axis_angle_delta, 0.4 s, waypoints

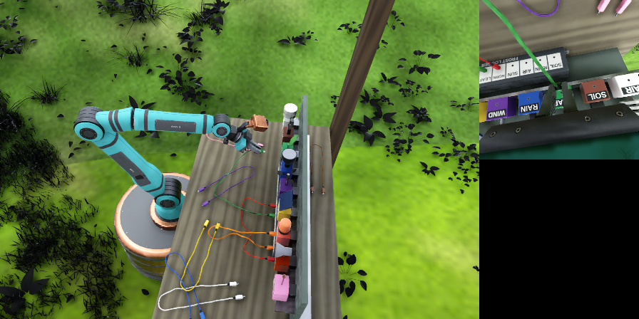R 520 118 1001, 75 13 -65, -17 99 0, 13. Base. Camera 662 -924 2198, -14 62 -77, 97 23 2

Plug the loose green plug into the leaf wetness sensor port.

position: 6.2 0.5 -0.3; rotation: 0.14 -0.83 -0.54 7.2; gripper: 0.0
